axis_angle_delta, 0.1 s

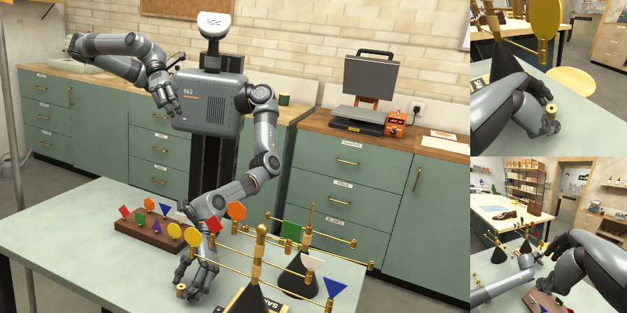R 480 15 376, 9 51 -85, 97 16 19, 46, tips 17 16 123, 26 78 124, 6 78 124, -13 40 67. L 794 165 25, 46 -42 -78, -68 -73 -1, 42, tips 16 -18 123, 26 -76 125, 6 -76 125, -13 -40 67. Camera 1489 382 645, -92 -16 -35, -21 97 10

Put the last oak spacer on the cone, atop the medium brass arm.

right position: 0.1 0.0 0.0; gripper: 4.7; thumb: 0.0 -0.1 0.0; index: 0.0 0.0 0.0; middle: 0.0 0.0 0.0; ring: 0.0 0.0 -0.1
left position: 0.0 0.0 0.0; gripper: 4.1; thumb: 0.0 -0.2 0.0; index: 0.0 0.2 0.0; middle: 0.0 0.2 0.0; ring: 0.0 0.0 0.0
